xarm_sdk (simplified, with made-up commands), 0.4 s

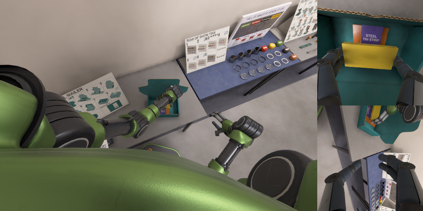R 380 -249 276, 54 46 -71, 54 46 71, 39, tips 0 -29 145, 12 27 147, -12 27 146. L 481 78 75, 3 1 -100, -25 97 0, 109, tips 0 62 145, 12 -64 146, -12 -64 146. Base. Camera 89 13 1015, 37 9 -92, 24 -97 0
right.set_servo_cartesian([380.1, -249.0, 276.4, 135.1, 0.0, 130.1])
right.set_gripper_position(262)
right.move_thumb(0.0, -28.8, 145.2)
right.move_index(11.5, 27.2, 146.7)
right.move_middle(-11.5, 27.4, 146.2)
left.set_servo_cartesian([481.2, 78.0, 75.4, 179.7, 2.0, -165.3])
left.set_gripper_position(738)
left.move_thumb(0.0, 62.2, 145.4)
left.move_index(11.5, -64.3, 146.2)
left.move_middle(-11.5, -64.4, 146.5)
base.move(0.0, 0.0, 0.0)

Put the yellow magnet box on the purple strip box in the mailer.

right.set_servo_cartesian([380.0, -249.0, 276.4, 135.1, 0.0, 130.1])
right.set_gripper_position(265)
right.move_thumb(0.0, -28.9, 145.2)
right.move_index(11.5, 28.0, 146.5)
right.move_middle(-11.5, 27.0, 146.3)
left.set_servo_cartesian([483.2, 78.6, 44.6, 179.8, 0.2, -165.3])
left.set_gripper_position(638)
left.move_thumb(0.0, 44.3, 147.4)
left.move_index(11.5, -46.6, 148.8)
left.move_middle(-11.5, -49.0, 149.1)
base.move(0.1, -0.1, 0.0)
